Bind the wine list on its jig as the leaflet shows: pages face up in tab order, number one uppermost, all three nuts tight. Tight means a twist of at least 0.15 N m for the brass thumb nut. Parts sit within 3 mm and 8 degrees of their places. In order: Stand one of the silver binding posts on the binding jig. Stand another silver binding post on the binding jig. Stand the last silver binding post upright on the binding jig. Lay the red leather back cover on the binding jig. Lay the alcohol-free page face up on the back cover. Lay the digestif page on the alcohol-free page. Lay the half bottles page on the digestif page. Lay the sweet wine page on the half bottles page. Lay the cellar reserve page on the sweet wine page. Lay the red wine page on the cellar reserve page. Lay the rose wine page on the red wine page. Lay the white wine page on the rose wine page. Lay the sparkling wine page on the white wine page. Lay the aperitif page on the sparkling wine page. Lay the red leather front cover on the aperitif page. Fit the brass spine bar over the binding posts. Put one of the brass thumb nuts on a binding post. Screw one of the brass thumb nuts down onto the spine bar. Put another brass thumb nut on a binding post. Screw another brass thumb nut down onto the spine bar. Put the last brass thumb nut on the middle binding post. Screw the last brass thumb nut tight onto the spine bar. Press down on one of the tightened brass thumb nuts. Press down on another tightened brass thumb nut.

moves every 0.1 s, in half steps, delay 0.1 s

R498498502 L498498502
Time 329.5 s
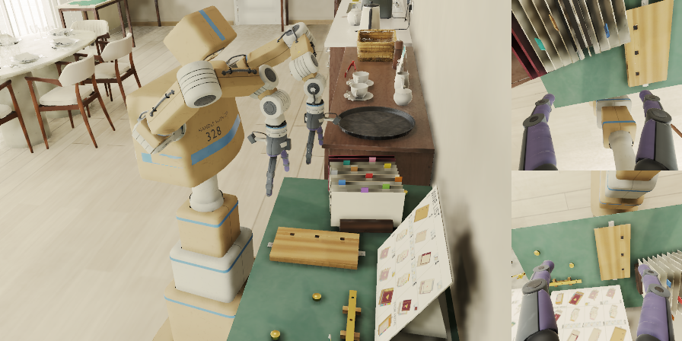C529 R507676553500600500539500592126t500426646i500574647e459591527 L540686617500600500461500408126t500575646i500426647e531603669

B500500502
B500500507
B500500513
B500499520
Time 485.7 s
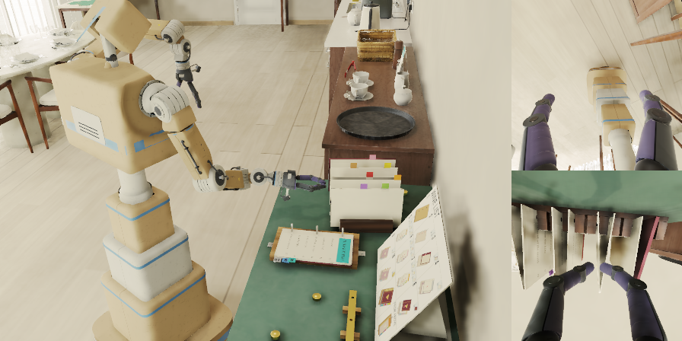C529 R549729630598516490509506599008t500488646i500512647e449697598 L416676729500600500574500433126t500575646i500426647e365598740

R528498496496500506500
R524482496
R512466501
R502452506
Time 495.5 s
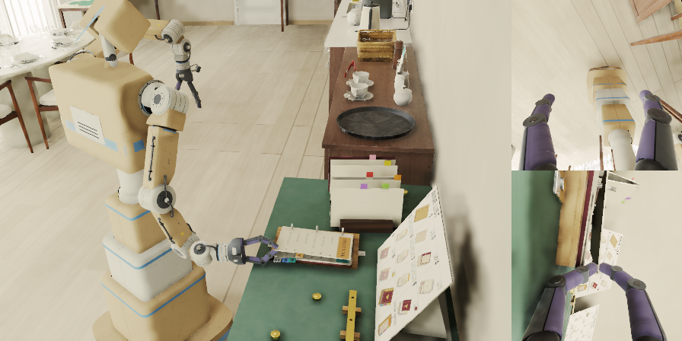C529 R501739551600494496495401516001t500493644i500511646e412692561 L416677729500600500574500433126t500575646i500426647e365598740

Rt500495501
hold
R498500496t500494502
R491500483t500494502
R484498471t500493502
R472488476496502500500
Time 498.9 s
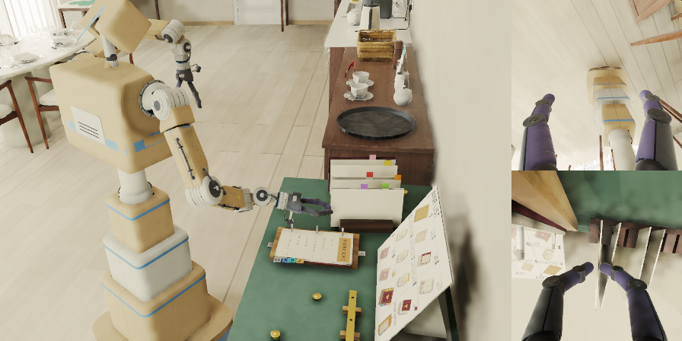C529 R550732594597520488510508599008t500487646i500511646e447692567 L416677729500600500574500433126t500575646i500426647e365598740

R502450506
R496444506
R496444506
R498448504e515488487
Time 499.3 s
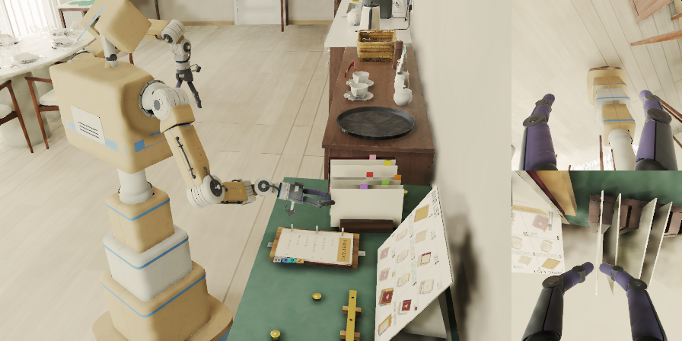C529 R551722595597522488510508599008t500487646i500511646e449690564 L416676729500600500574500433126t500575646i500426647e365598740

R498452504
R498470502
hold
hold
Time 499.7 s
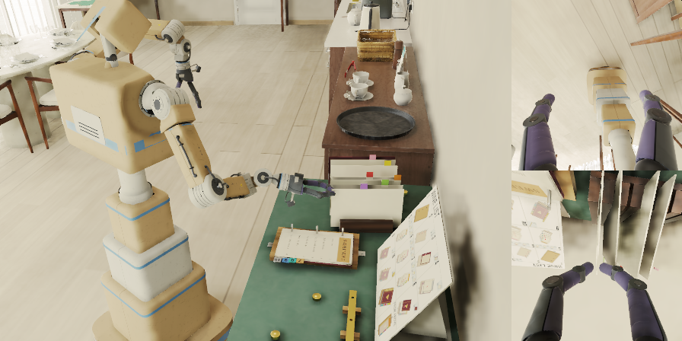C529 R552715595597522489510508599008t500487646i500511646e451687561 L416677729500600500574500433126t500575646i500426647e365598740

R496496500
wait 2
Rt500504501i500496501
hold
Rt500504500i500496500
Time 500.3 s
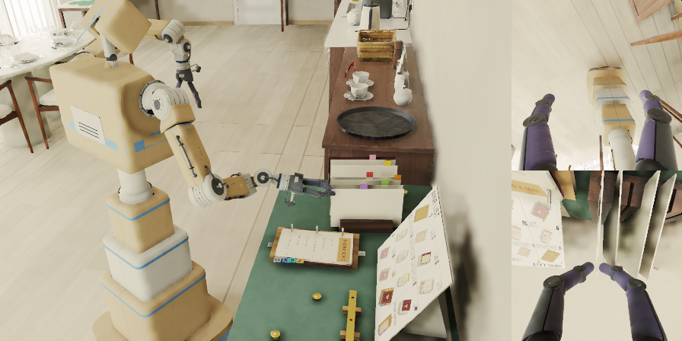C529 R551715595597521488510508599005t500489646i500510647e451688561 L416676729500600500574500433126t500575646i500426647e365598740

Rt500505500i500495500
Rt500508497i500489495
Rt500516491i500476486
Rt500524485i500465476
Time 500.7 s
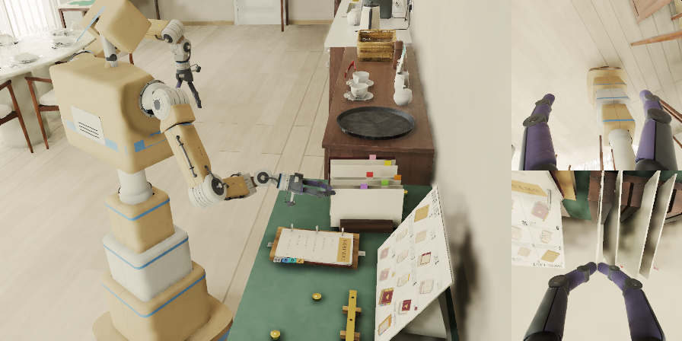C529 R551715595597521488510508599000t500493646i500507647e451688561 L416676729500600500574500433126t500575646i500426647e365598740

Ri500466476
R498492500i500466477
R498470502
R496444504500500496500
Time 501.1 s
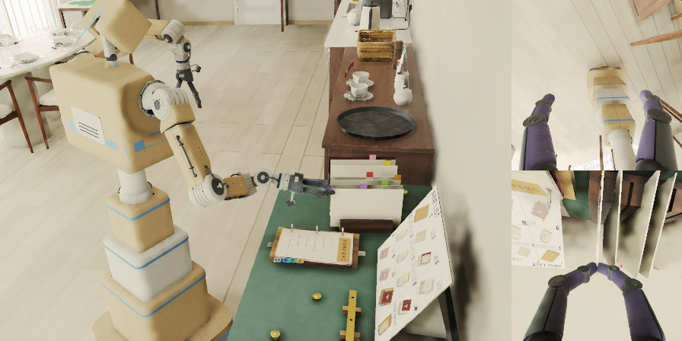C529 R551714596597521489510508599000t500494645i500506646e451687561 L416677729500600500574500433126t500575646i500426647e365598740

R496434504499500486500
R498436500498498472500
R496444496495498458500
R489450491499496452500
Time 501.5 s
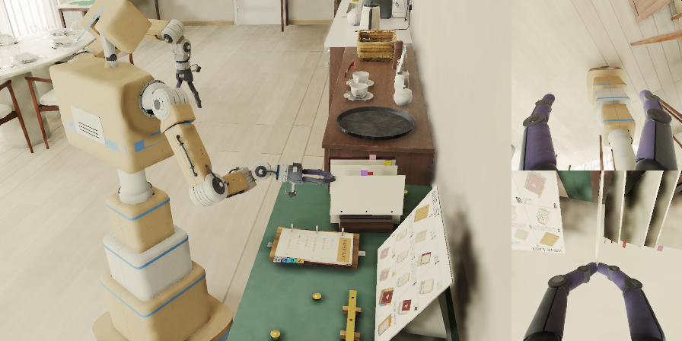C529 R552701596599508489510508599000t500494645i500506646e452686559 L416676729500600500574500433126t500575646i500426647e365598740

R472454478513496461500
R455460459530494476500e459496467
R442466442541492483500e446486448
R435472433547490487500e434480445
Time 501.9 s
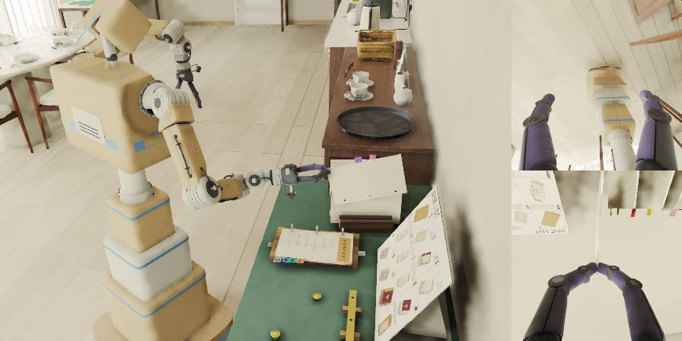C529 R545692590599486492507492599000t500494645i500506646e447687556 L416677729500600500574500433126t500575646i500426647e365598740

R431476429549490488500e424474445
R431478429549490490500e428468449
R433488433549490490500e437464454
R433498435551488490500e430470469
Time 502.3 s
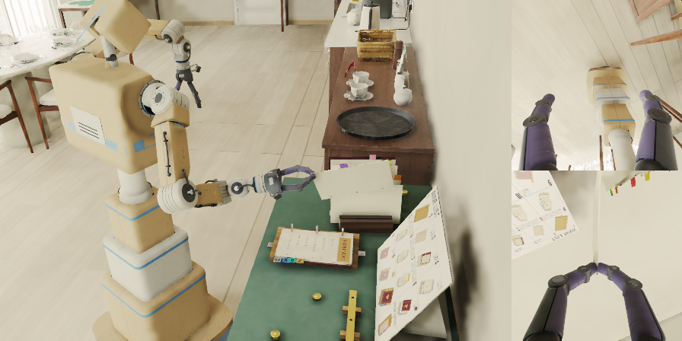C529 R531688575598483494498457590000t500494645i500506646e432680544 L416677729500600500574500433126t500575646i500426647e365598740

R438508440549488490500e425482485
R442520446547488491500
R445534454547488491500
R447546460549486490500
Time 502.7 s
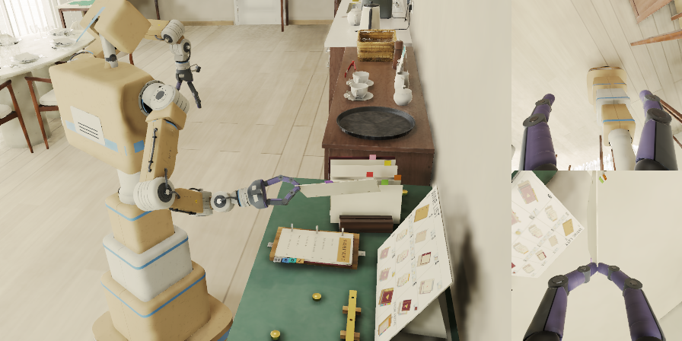C529 R518691563598479495487428568000t500494645i500506646e417675539 L416677729500600500574500433126t500575646i500426647e365598740

R453558463550486492500
R455570465550486492500
R458576469546486493500
R460578473542488495500
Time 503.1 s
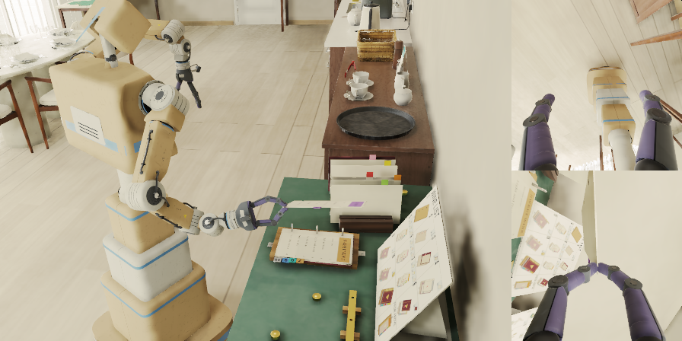C529 R508705555597474497477410537000t500494645i500506646e408679545 L416676729500600500574500433126t500575646i500426647e365598740

R466576478538488495500
R475570484532490496500
R483560489518494499500
R492548495
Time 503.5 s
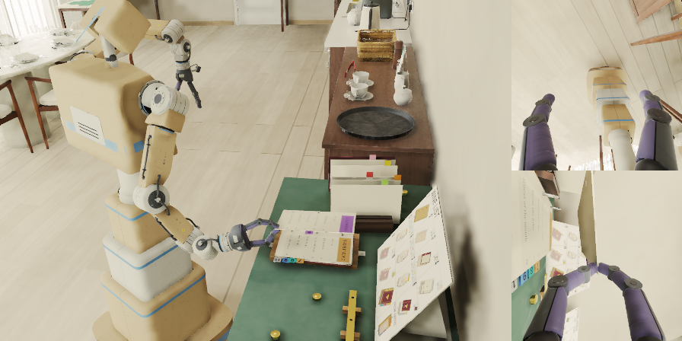C529 R502721551596471499472405512000t500495645i500507646e408690559 L416677729500600500574500433126t500575646i500426647e365598740

R496528498502502500500
Ri500465475
hold
hold
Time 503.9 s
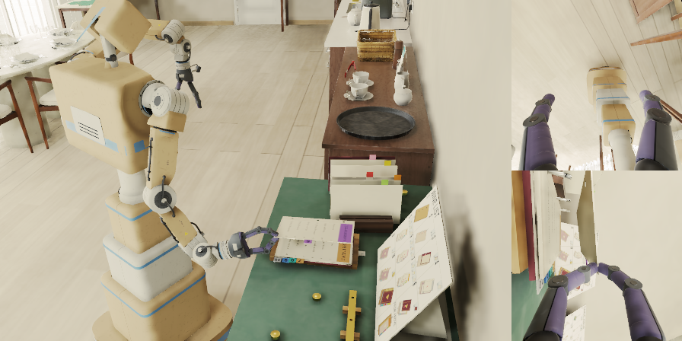C529 R502726551596472498472405510000t500495645i500507646e412695567 L416677729500600500574500433126t500575646i500426647e365598740

R494512500502500502500
R492526503502498504500
R496526502
R498520500500500502500
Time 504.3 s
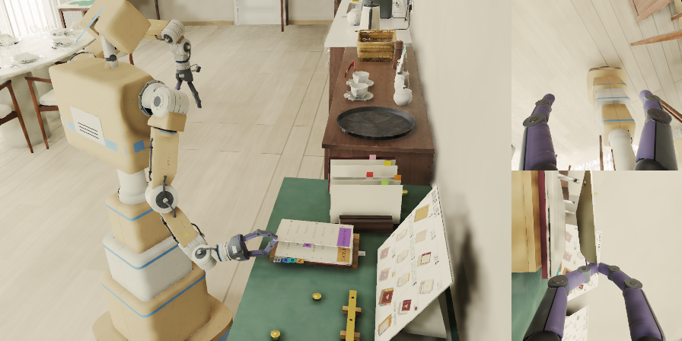C529 R501730551596473499474404509000t500495645i500507646e413696569 L416677729500600500574500433126t500575646i500426647e365598740

R496518498
R496520498498502504500
R498522500495502510500
R498522500491502515500e499494486
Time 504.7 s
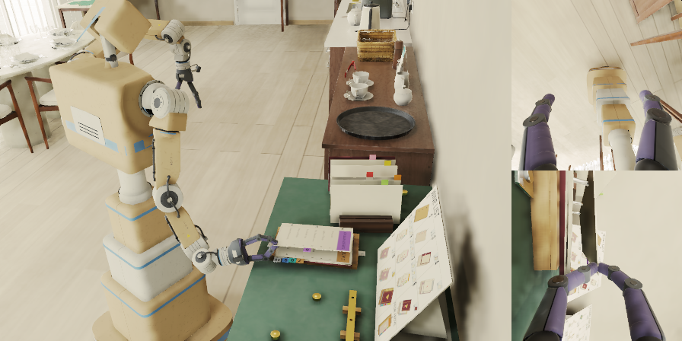C529 R501735551597476498476403511000t500495645i500506646e417698573 L416677729500600500574500433126t500575646i500426647e365598740

R498514498491502519500e483484463
R498510498496504522500e472472444
R494506500499502516500
hold
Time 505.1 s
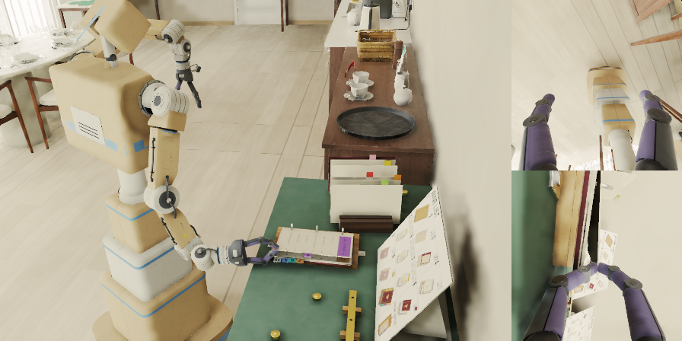C529 R501739551599490497490402515000t500495645i500506646e414694566 L416676729500600500574500433126t500575646i500426647e365598740

hold
Rt500521488
Rt500516491i500472483
Rt500506497i500490495
Rt500499500i500501500
Rt500497500i500503500
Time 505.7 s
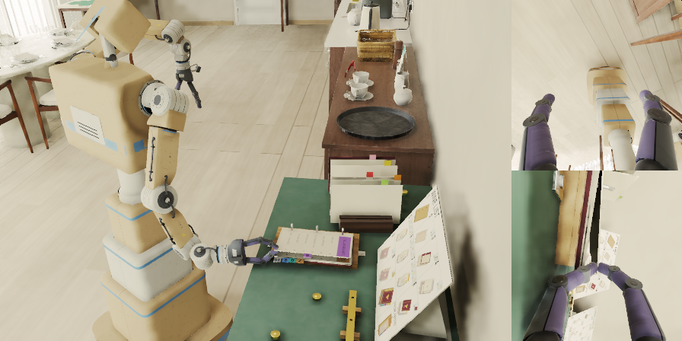C529 R501739551600491497491402515000t500494645i500508647e413693564 L416677729500600500574500433126t500575646i500426647e365598740

Rt500496500i500503500
hold
Rt500496501
Rt500495501
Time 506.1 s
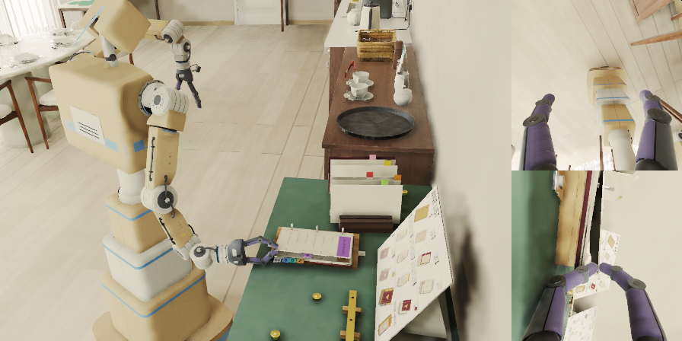C529 R501739551600491497491402515001t500493644i500511647e413693564 L416677729500600500574500433126t500575646i500426647e365598740

hold
Rt500494502
R496500496
R491500483t500494502
R484498471498500500500t500494502
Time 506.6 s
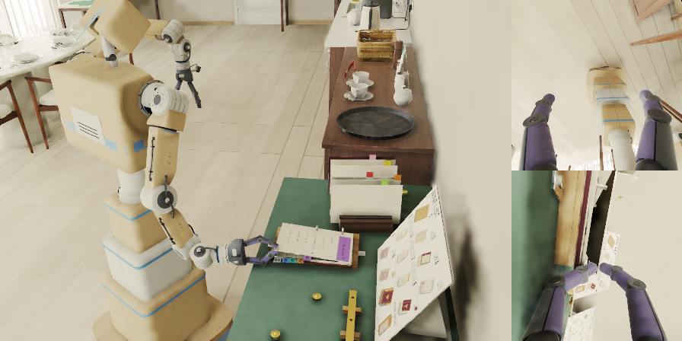C529 R501739551600491498491402515002t500492644i500511647e413693564 L416677729500600500574500433126t500575646i500426647e365598740

R474486480494502500500t500494502
R472472502488502501500t500495501
R501458536474504502500t500499500
R533454564460504505500t500502500
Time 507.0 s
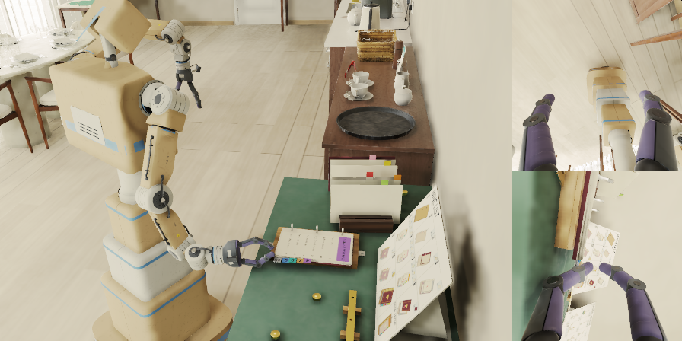C529 R497736548600492497493402520008t500486646i500511647e409690560 L416676729500600500574500433126t500575646i500426647e365598740

R550452579454504507500i500501500
R554452582452504507500t500501500
R554454584450504508500
R556458586449502510500
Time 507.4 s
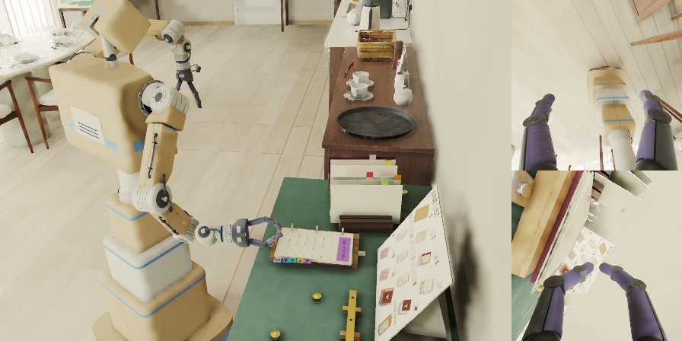C529 R506727563600496495499413549007t500488646i500512647e412685550 L416677729500600500574500433126t500575646i500426647e365598740

R556466586449502510500
R561474588449502510500
R561484588449502510500
R561494590451500510500
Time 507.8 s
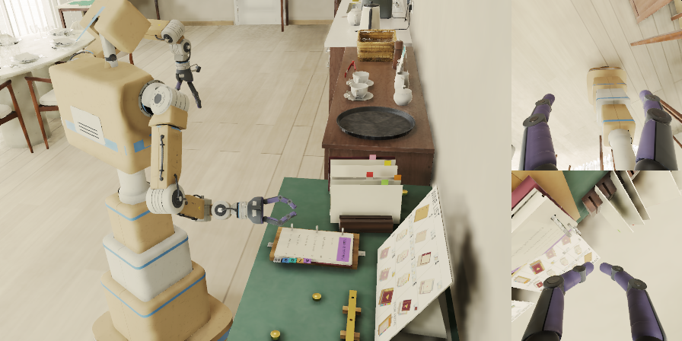C529 R519721581600501493506437577008t500488646i500512647e422688553 L416677729500600500574500433126t500575646i500426647e365598740

R561502588453500509500
R561508590451498512500
R561512590453498511500e564522582
R556514584457498511500
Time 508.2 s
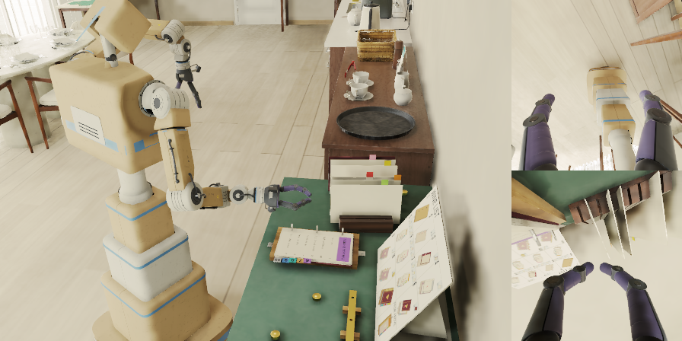C529 R533722601599506491510470595008t500488646i500512647e434696568 L416677729500600500574500433126t500575646i500426647e365598740

R547512569463498509500
R532510552471498508500
R516504529484500505500
R505500512
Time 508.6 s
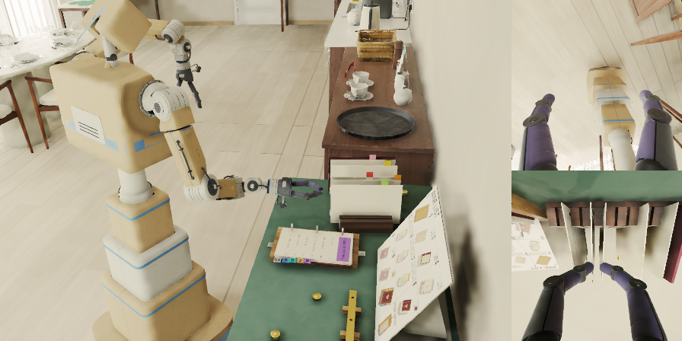C529 R544725616599509490510498599008t500488646i500512647e444698584 L416677729500600500574500433126t500575646i500426647e365598740

R498496500
hold
hold
R504478500500500504500
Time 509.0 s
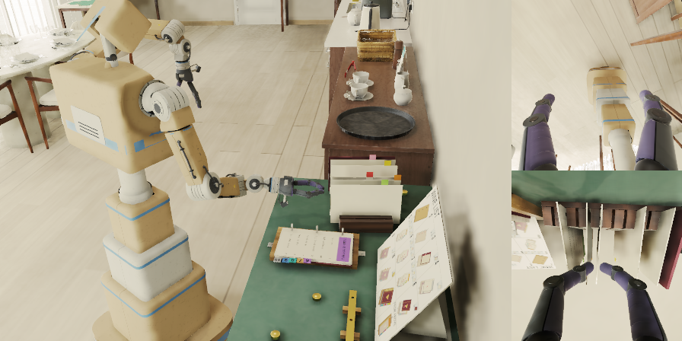C529 R545726617599510489511500599008t500488646i500512647e445698585 L416676729500600500574500433126t500575646i500426647e365598740

R510460499501498510500
R514450499503498514500
R516448499505500512500
R522460498503500508500
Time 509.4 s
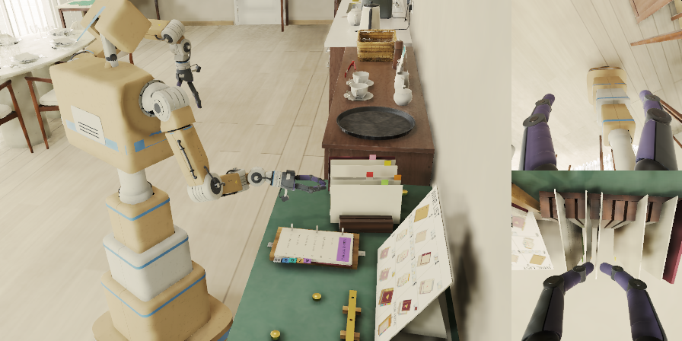C529 R547720617598517490510499600008t500488646i500512647e447697581 L416676729500600500574500433126t500575646i500426647e365598740

R526476498500500504500
R526488496
R522494496
R512496497
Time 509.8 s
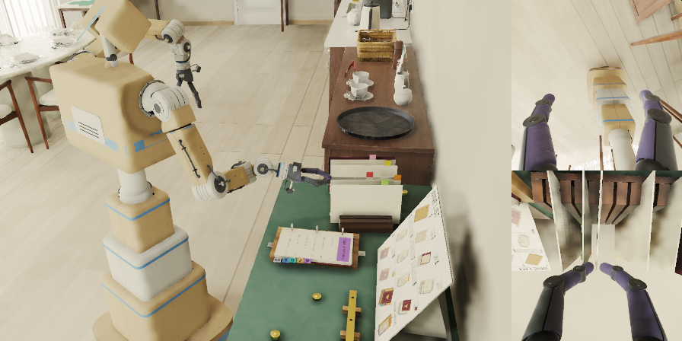C529 R553715617597521490510499599008t500488646i500512647e451695580 L416677729500600500574500433126t500575646i500426647e365598740

hold
hold
hold
hold
R496496500
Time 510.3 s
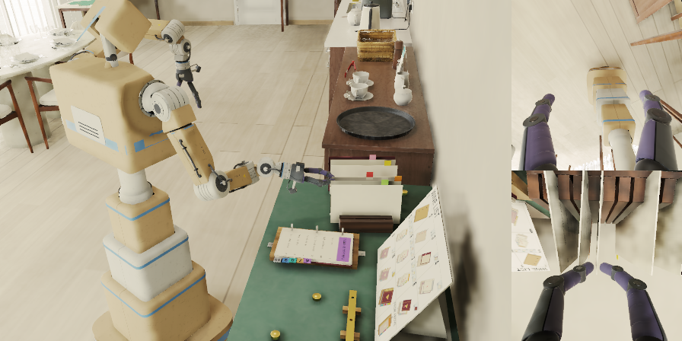C529 R554715616597521490510499599008t500488646i500512647e452695580 L416676729500600500574500433126t500575646i500426647e365598740

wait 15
Rt500505500i500495500
hold
Rt500505500i500495500
Rt500501500i500498499
Rt500508496i500486493
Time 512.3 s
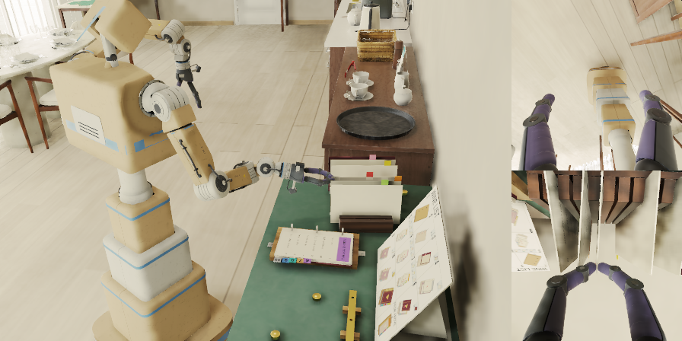C529 R554715616597521490510499599000t500492646i500509647e452695580 L416676729500600500574500433126t500575646i500426647e365598740

Rt500517490i500474484
Rt500524485i500466477
hold
R496484500t500522487
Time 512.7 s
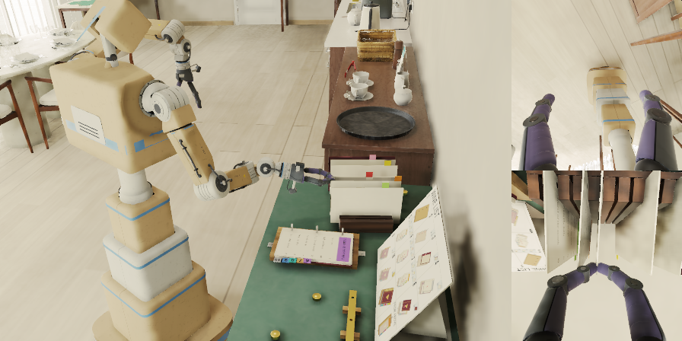C529 R554715616597521490510499599000t500494645i500506645e452695580 L416676729500600500574500433126t500575646i500426647e365598740

R496458500
R498432500500500496500
R498412498499500490500
R498400498499500482500
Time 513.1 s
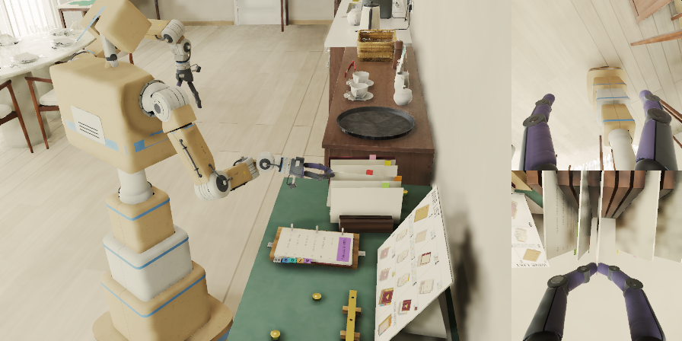C529 R554707616598520491510498599000t500494645i500506645e453694579 L416676729500600500574500433126t500575646i500426647e365598740

R496394500498500476500
R496390500498500474500
R496386498498502472500e511498513
R489396489500502472500e502500506
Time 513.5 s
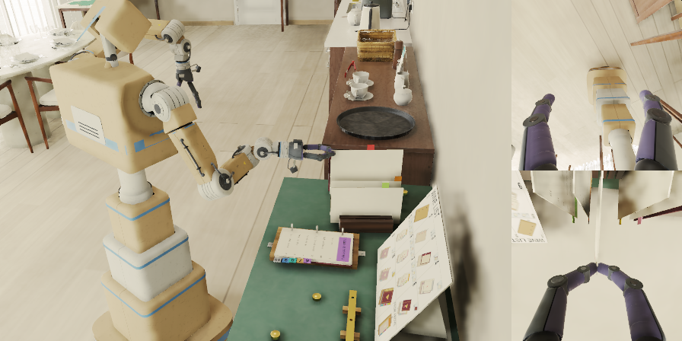C529 R554686616599506491509498600000t500494645i500506645e456692578 L416677729500600500574500433126t500575646i500426647e365598740

R478414476504500472500
R463438459516498475500e477500460
R449470440533494480500e448506444
R440498426543492487500
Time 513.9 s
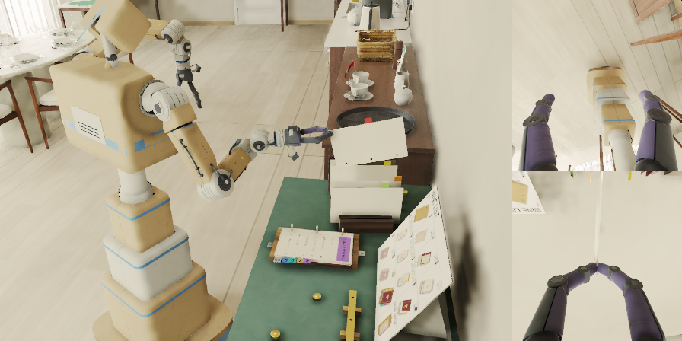C529 R550667611599488491508492599000t500494645i500506645e455692574 L416677729500600500574500433126t500575646i500426647e365598740

R434520419547490489500
R434530421547490489500
R436538420547490491500
R438546424546490493500
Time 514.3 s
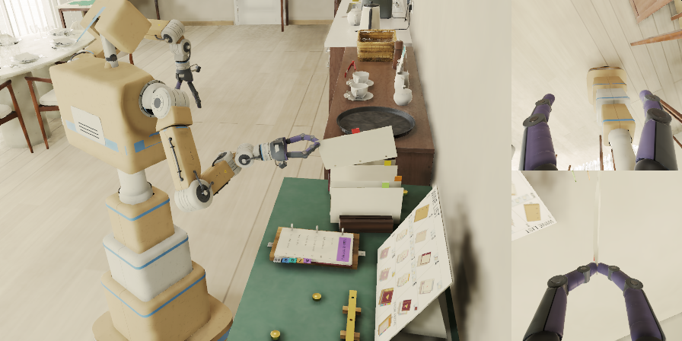C529 R537671595598483493499459591000t500494645i500506645e439689556 L416676729500600500574500433126t500575646i500426647e365598740

R438552426545490491500
R438560426545490491500e437466460
R443564430544490493500
R447568434542488493500
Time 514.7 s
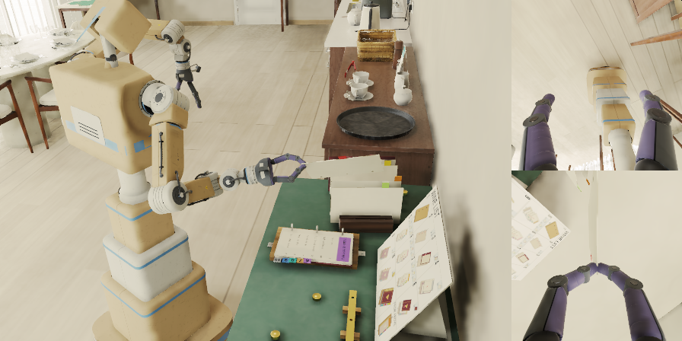C529 R524682579598480495490432573000t500494645i500506645e423681544 L416676729500600500574500433126t500575646i500426647e365598740

R447572438542488493500
R449574440542488495500
R449574440544488495500
R451574439544488495500
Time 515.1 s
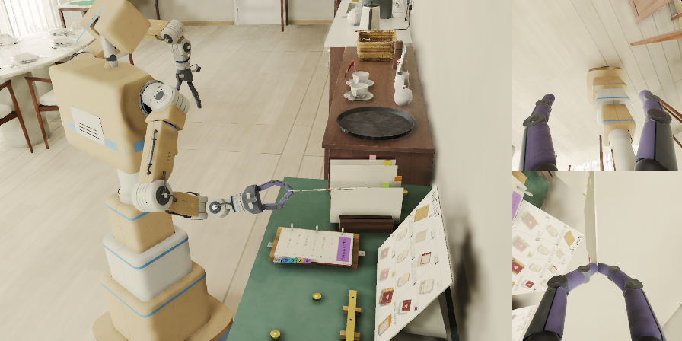C529 R513698566597477497481414548000t500494645i500506645e413679543 L416677729500600500574500433126t500575646i500426647e365598740

R456574445540490495500
R463570455532492496500
R471564464528492496500
R478560476520494499500
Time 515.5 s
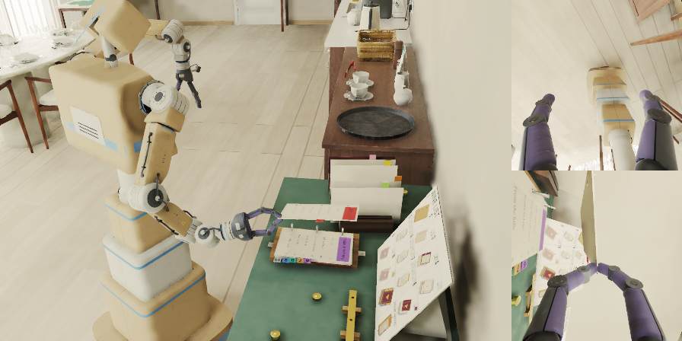C529 R504714554596474498474406520000t500494644i500506646e407685553 L416676729500600500574500433126t500575646i500426647e365598740

R487552487510498499500
R494538494504500500500
R498518498
hold
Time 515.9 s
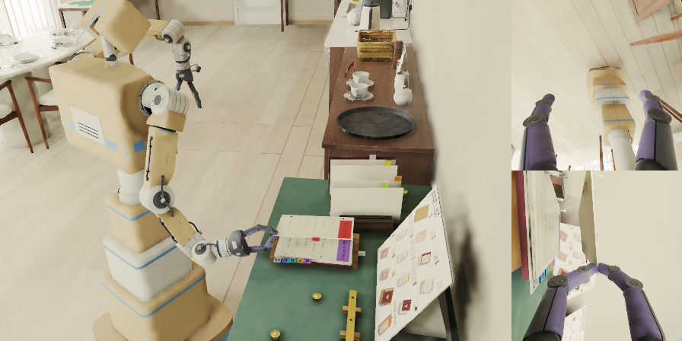C529 R501725551596473499473404510000t500494644i500506646e412694565 L416677729500600500574500433126t500575646i500426647e365598740

hold
hold
R494512502500502504500
R492524505503504508500
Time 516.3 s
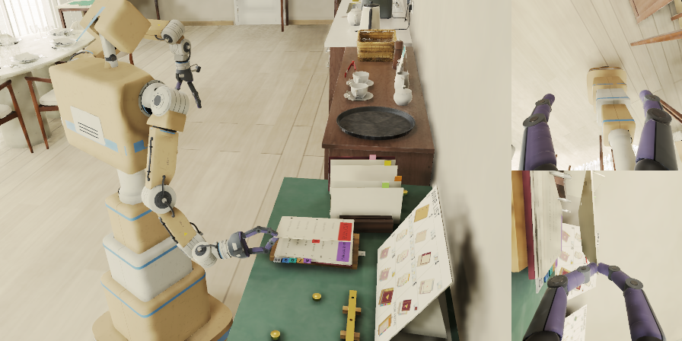C529 R502726551596473499473404510000t500494644i500506646e412694566 L416676729500600500574500433126t500575646i500426647e365598740

R494524502
R498518500
R498518500
R498518500498500502500
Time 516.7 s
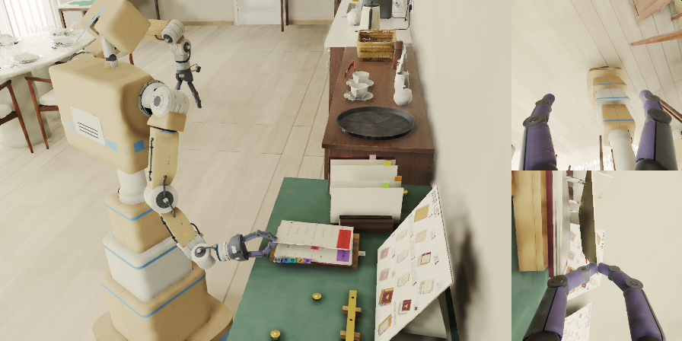C529 R501731551597476497477403510000t500495644i500507646e413696569 L416677729500600500574500433126t500575646i500426647e365598740

R496520500494500506500
R498520498491502511500e510500497
R498518498491502517500
R498512498493504521500
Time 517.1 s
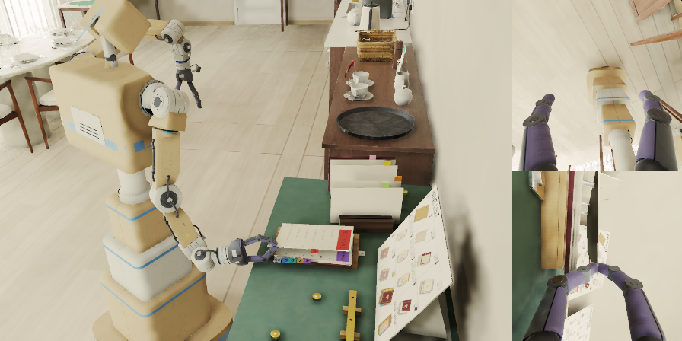C529 R501736551598481497481403513000t500495644i500506646e416697571 L416676729500600500574500433126t500575646i500426647e365598740

R494506500
R494502500500500506500
hold
hold
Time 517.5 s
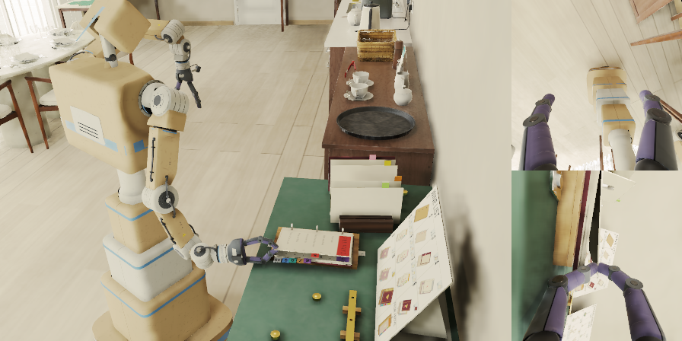C529 R501739551599490496491402516000t500495644i500507646e413694565 L416676729500600500574500433126t500575646i500426647e365598740

Rt500516491i500474484
Rt500505498i500490496
Rt500499500i500501500
Rt500497500i500503500
Rt500497500
hold
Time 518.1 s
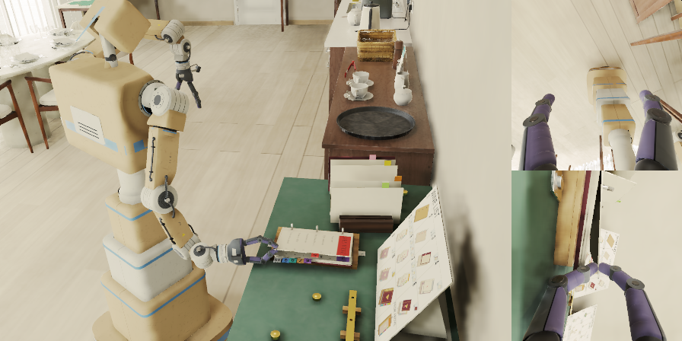C529 R501739551599490496491402516000t500494644i500510647e413693564 L416677729500600500574500433126t500575646i500426647e365598740

Rt500497501
Rt500496501
R498498496
R493496482t500496501
